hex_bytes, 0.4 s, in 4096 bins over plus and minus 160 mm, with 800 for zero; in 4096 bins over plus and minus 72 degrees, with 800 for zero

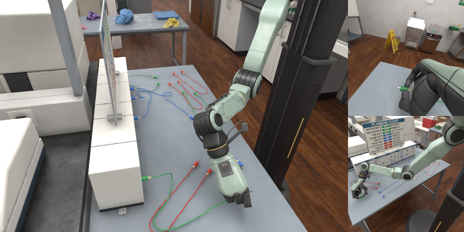R 219 635 457, 39 92 10, 9 7 -99, 0, tips 23 41 129, 25 67 131, 8 53 77, -13 50 69. Base. Camera 680, 0 58 81, 100 0 0

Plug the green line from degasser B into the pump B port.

65762E6AD80789CB52FFF80283E7DF7FF7CE7E1800800800800800800800800800
